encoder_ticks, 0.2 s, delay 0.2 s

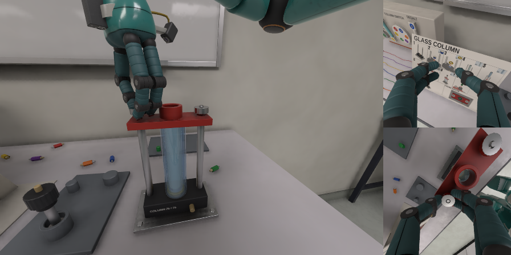R joints 89 59 -57 117 96 -99 -109, 399 -142 1012, 1 0 -100, -99 -11 -1, 16, tips 0 -17 146, 12 15 146, -12 18 147. L joints 91 91 -74 119 53 -44 152, 589 285 1102, 83 -15 -53, -18 -98 0, 31, tips 0 25 145, 12 -24 147, -12 -23 146. Torso joints 469. Base. Head -42 21. Camera 177 -62 1058, 70 -62 -36, -67 -75 0
3061,2722,1396,3381,3145,920,812,16,0,-17,146,12,15,146,-12,18,147,3079,3087,1210,3406,2651,1544,3774,31,0,25,145,12,-24,147,-12,-23,146,469,0,0,2048,1573,2286

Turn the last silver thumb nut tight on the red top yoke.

3070,2728,1384,3383,3148,929,1160,2,0,0,139,12,5,142,-12,3,142,3080,3087,1210,3406,2652,1544,3774,31,0,25,145,12,-24,147,-12,-24,146,469,0,0,2048,1575,2286
